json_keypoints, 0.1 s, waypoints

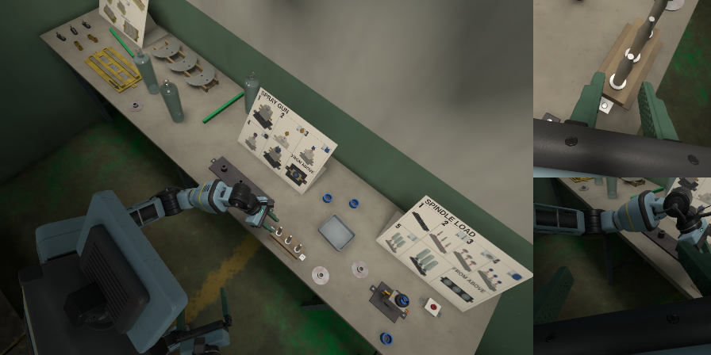R 348 -104 353, 30 89 -34, 95 -23 23, 110. L 682 27 112, 40 -58 -71, -82 -58 1, 36. Base. Camera 431 -188 1190, 28 34 -90, 86 -51 7
{"right": {"points": [311.8, -211.2, 392.9, 286.5, -88.9, 337.9, 409.4, -119.3, 367.3]}, "left": {"points": [633.9, 96.8, 197.3, 659.2, 11.2, 112.3, 705.0, 43.6, 111.8]}, "base": [0.0, 0.0, 0.000]}

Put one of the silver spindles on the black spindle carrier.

{"right": {"points": [311.9, -211.3, 392.9, 286.6, -89.0, 337.9, 409.5, -119.4, 367.3]}, "left": {"points": [651.2, 78.0, 173.3, 676.9, -7.9, 88.8, 722.6, 24.5, 88.3]}}
